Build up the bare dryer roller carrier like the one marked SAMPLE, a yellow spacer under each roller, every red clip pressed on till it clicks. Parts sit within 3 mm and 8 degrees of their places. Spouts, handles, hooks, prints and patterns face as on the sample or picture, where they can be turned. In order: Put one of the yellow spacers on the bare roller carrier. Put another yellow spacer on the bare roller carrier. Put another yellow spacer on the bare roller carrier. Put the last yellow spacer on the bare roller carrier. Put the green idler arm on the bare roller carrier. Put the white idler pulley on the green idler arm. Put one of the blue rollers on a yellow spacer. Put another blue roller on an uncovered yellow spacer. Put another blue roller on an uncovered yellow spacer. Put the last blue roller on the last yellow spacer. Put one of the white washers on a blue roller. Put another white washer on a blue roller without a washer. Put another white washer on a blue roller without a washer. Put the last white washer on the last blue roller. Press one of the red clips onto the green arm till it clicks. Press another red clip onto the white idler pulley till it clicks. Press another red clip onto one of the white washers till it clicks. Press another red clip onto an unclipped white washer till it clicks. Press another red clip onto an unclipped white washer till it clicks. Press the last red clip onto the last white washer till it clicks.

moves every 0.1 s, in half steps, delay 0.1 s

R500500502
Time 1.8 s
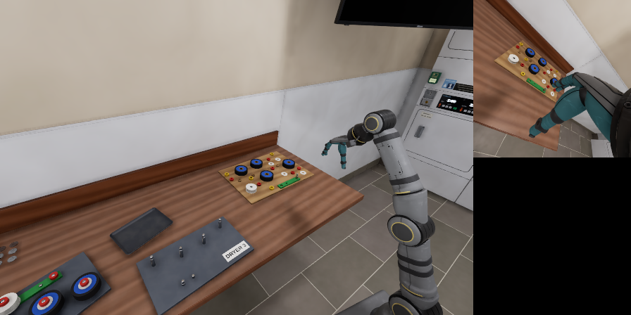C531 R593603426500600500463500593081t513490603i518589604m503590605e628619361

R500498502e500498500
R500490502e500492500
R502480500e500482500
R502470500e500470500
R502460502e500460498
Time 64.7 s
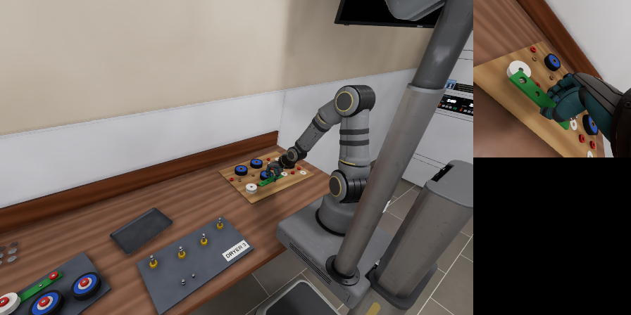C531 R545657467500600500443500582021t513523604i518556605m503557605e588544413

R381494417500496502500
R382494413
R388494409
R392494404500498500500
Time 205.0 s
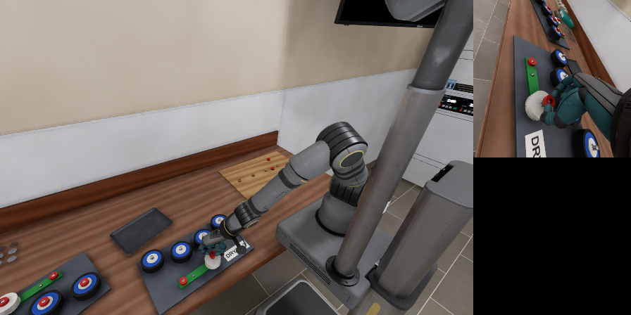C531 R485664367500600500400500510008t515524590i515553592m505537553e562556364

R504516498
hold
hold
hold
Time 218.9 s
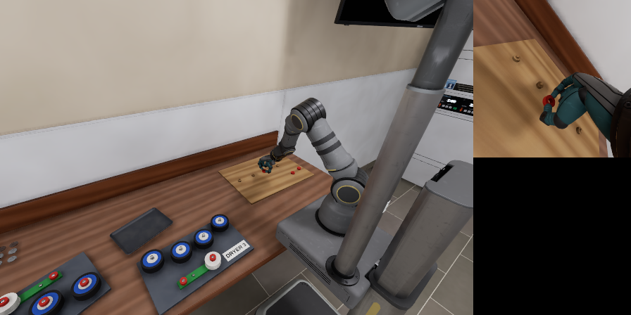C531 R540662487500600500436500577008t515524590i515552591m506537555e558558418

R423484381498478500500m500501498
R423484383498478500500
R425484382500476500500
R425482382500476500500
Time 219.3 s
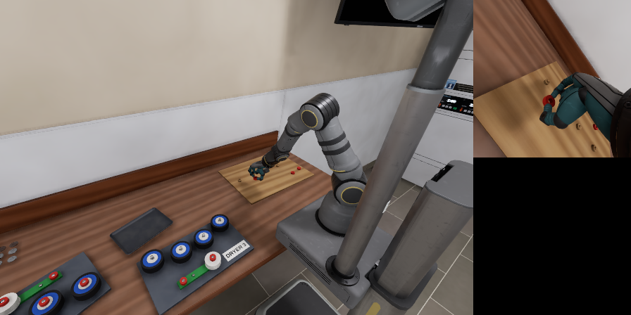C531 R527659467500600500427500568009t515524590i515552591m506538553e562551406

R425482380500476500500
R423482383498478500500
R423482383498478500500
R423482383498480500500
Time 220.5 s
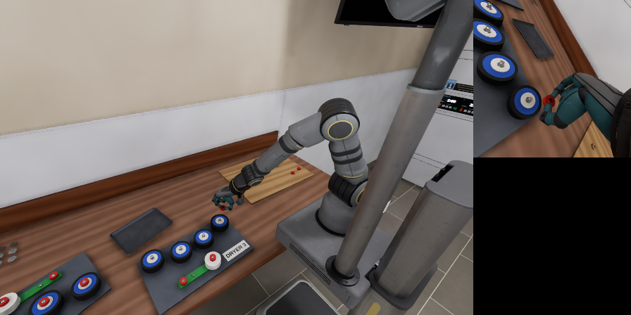C531 R490654410500600500409500542009t515524590i515552591m506538553e565548383

R491530487
R498522496
R500512502
hold
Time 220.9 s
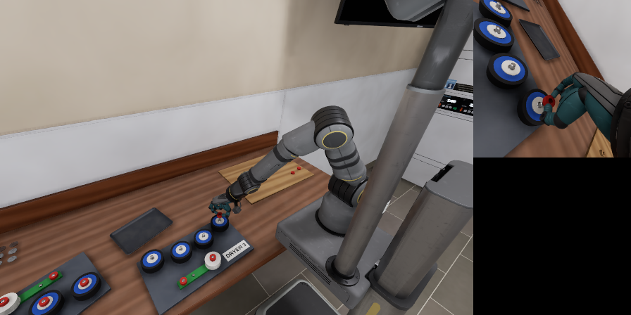C531 R488659407500600500409500541009t515524590i515552591m506538553e560552378

hold
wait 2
R502502502
R502506502
R502512502
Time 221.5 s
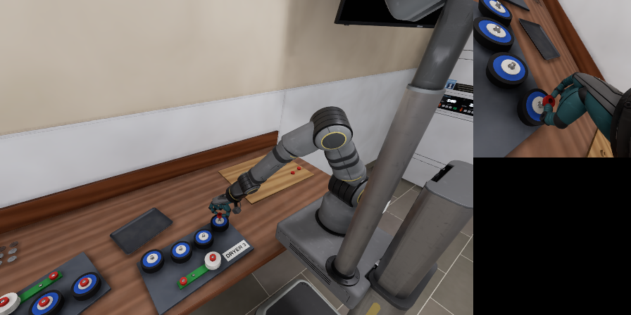C531 R488659407500600500409500541009t515524590i515552591m506538553e560552378

R500514502e487512485
R500516502
R500516504
R500516502
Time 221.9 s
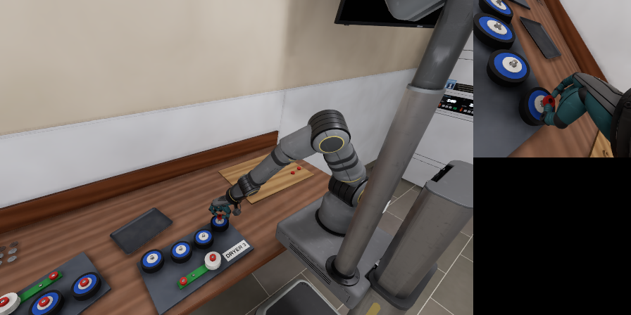C531 R488661407500600500409500541009t515524590i515552591m506538553e558554376

R500514502
R500510502
hold
hold
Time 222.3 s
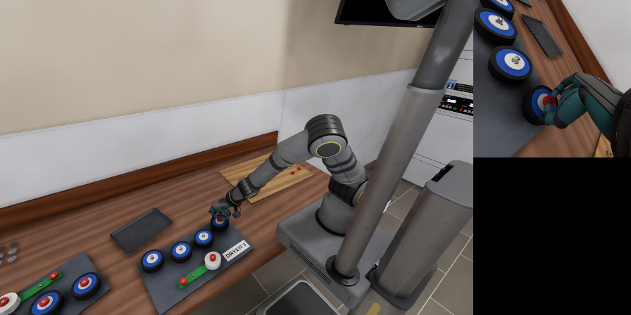C531 R488664407500600500409500541009t515524590i515552591m506538553e556556374

hold
R500502504t500511496i503487494m500499501
R500506504t501519490i504480487
R502510502t503525485i505476482
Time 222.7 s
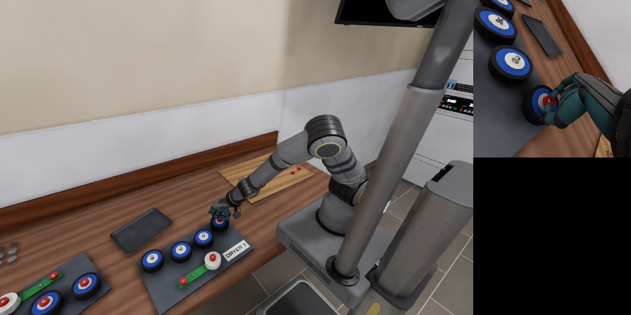C531 R488664407500600500409500541009t515524591i516552591m506538553e556556374

R502514502
R502518502t504526484i504476481m500501499
R502522504
R500526504i505475482
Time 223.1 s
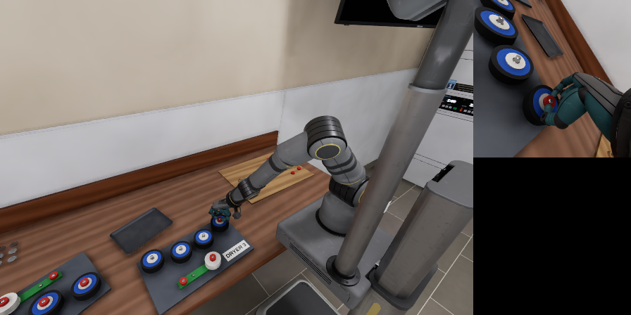C531 R488665407500600500409500541008t514524591i515552592m506537554e555557373

R500528504
hold
hold
R500520504
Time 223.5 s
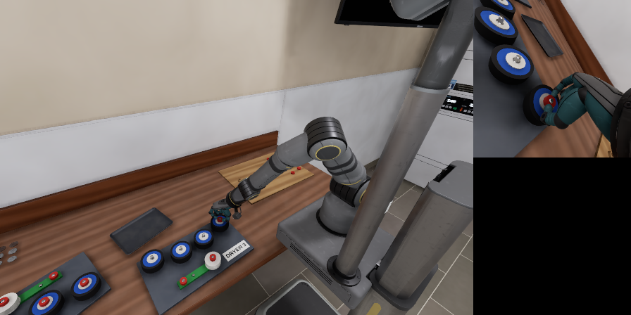C531 R488665407499600500409499541009t514524590i516552591m506538553e555557373

R502510504
R502504504
R502500504
R502498504
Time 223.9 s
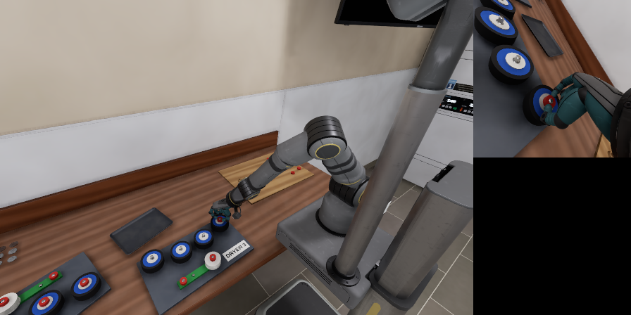C531 R488665407500600500409500541009t514524591i516552592m506538553e555557374

R502498504
R502498504
hold
hold
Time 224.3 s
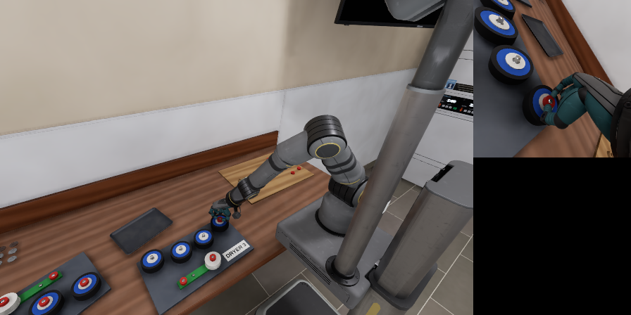C531 R488664407500600500409500541008t514524592i515552592m506538553e556556374

Rt501515492i502486492
R502500504t499500500i500499500
Rt499499500i499501500
R500496502t499498500i498502500
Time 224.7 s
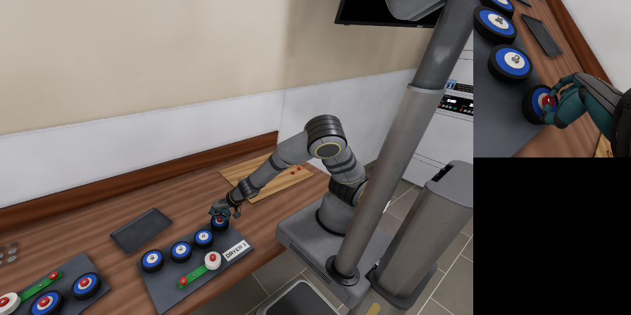C531 R488664407500600500409500541009t515524592i517552593m506538553e556556374

R507484510t499497500i499502500
R515468519500502500500t499497500i499503500
R537462544500506500500t499492500i499509499m500499503
R560466566500510500500t500493499i499510499m500498506
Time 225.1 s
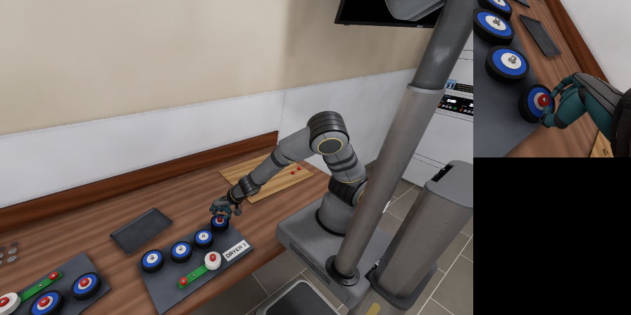C531 R490661409500600500409500541014t514520592i515555593m506538553e558554376

R579480587498514500500t500496499i499507499m500498506
R590492599498516500500t500499499m500500506
R595502604500520500500e514488531
R597506606500522500500m500500503e506494528
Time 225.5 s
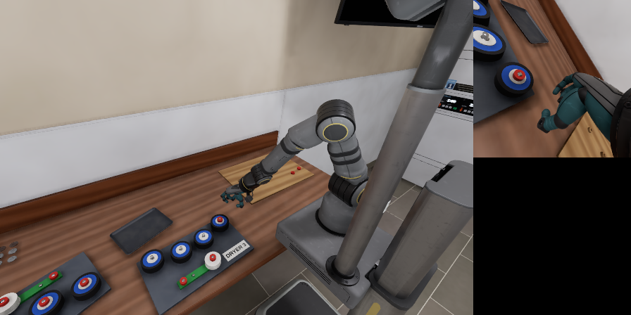C531 R502658423500600500412500548023t513515591i514563592m506536560e564549382

R597506606500524500500e500498528
R599506604500526500500
R599506604500528498500
R598506602500528498500
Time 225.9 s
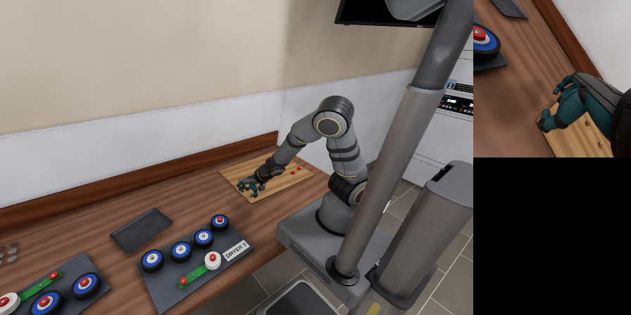C531 R518659441499600500420500560023t513515591i514564592m506536562e564548388

R598508602500528498500e487508545
R600508602500528500500e481512547
R600506602502528500500e477518549
R602506602502528500500e479520557
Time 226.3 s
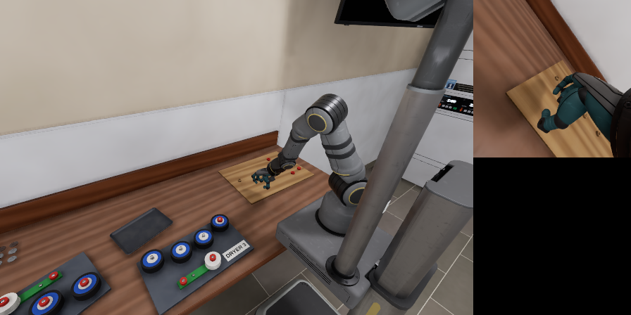C531 R535660458500600499431500572023t513515591i514564592m506536562e563549395

R602506600500528500500e480522561
R604506600500528500500e482526567
R604506598500528500500e486530571
R604506596500526498500e491534575
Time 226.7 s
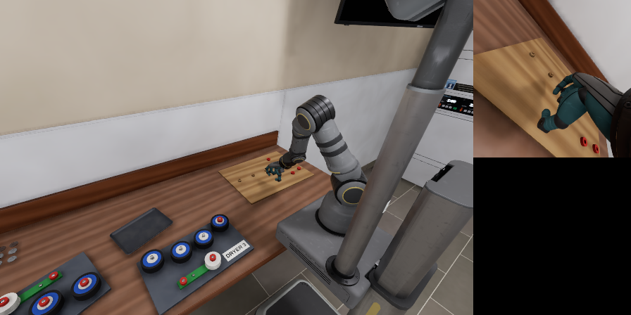C531 R552661475500600500444500583023t513515591i514564592m506536562e559553406

R604506596500524498500e497538576
R604506596500522500500e503542580
R604512594502520500500e507548584
R600520588502518500500e511552585
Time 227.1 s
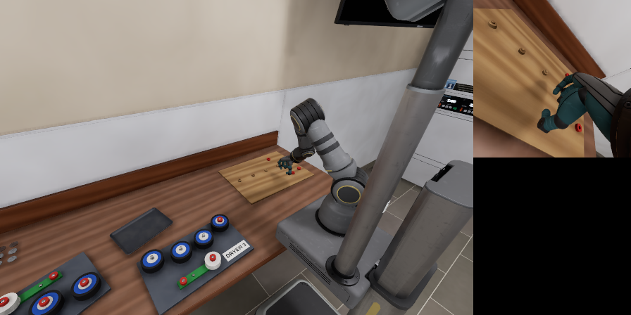C531 R569662491500600499456501590023t513515591i514564592m506536562e558559419

R583534573502514500500e511556579
R562544556
R538550534
R519546517500502500500
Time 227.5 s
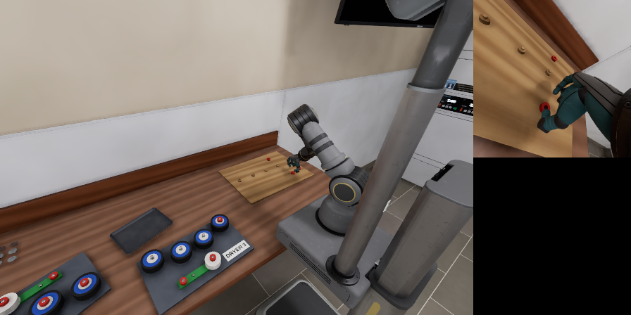C531 R582668503499600500462500593023t513515591i514564592m506536562e560568433

R506530506
hold
hold
R500500500
